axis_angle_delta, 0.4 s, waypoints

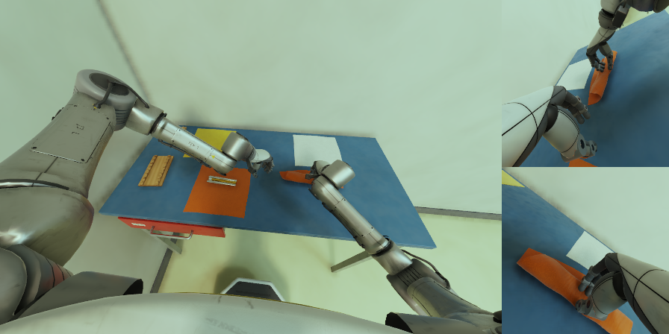R 613 -234 162, 6 -1 -100, 100 -7 6, 14, tips 16 35 135, 25 66 135, 7 66 135, -11 66 131. L 587 8 211, -1 1 -100, -65 76 1, 41, tips 14 -22 134, 25 -80 136, 7 -79 136, -11 -80 132. Base. Head 6 50. Camera 132 7 795, 64 7 -77, 11 -99 0

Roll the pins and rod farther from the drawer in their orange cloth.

right position: 2.0 0.0 0.0; gripper: 1.5; thumb: 0.0 0.0 0.0; index: 0.0 -0.1 0.1; middle: 0.0 0.1 0.0; ring: 0.0 0.0 0.0
left position: 0.0 0.0 0.0; gripper: 4.1; thumb: 0.0 0.0 0.0; index: 0.0 0.0 0.0; middle: 0.0 0.1 0.0; ring: 0.0 0.1 0.0
head: 0.1 0.0
